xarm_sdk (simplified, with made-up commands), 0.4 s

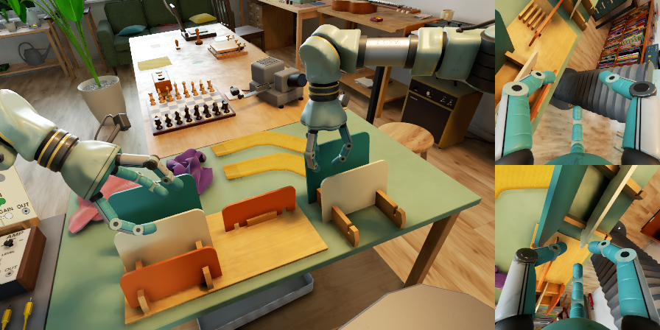R 529 -278 161, -14 4 -99, -97 21 15, 39, tips 0 -27 147, 24 14 147, -23 14 147. L 524 84 242, -37 -64 -67, -34 -58 74, 76, tips 0 46 147, 40 -23 147, -40 -23 147. Base. Camera 137 108 574, 71 -35 -61, -50 -87 -8
right.set_servo_cartesian([528.7, -278.3, 160.7, 171.4, 0.6, -102.1])
right.set_gripper_position(231)
right.move_thumb(0.0, -27.2, 146.5)
right.move_index(24.0, 13.6, 146.7)
right.move_middle(-23.3, 13.9, 146.8)
left.set_servo_cartesian([523.8, 84.4, 242.1, 132.1, -0.2, -30.3])
left.set_gripper_position(457)
left.move_thumb(0.0, 46.4, 146.7)
left.move_index(39.9, -23.2, 147.0)
left.move_middle(-39.9, -23.0, 146.6)
base.move(0.0, 0.0, 0.0)

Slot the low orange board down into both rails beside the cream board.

right.set_servo_cartesian([560.9, -180.9, 140.5, 177.2, 0.4, -100.9])
right.set_gripper_position(228)
right.move_thumb(0.0, -27.0, 146.1)
right.move_index(24.3, 13.8, 146.5)
right.move_middle(-23.3, 14.2, 146.9)
left.set_servo_cartesian([523.7, 84.7, 242.2, 132.1, -0.2, -30.3])
left.set_gripper_position(458)
left.move_thumb(0.0, 46.4, 146.8)
left.move_index(39.8, -23.1, 147.1)
left.move_middle(-40.1, -22.9, 146.7)
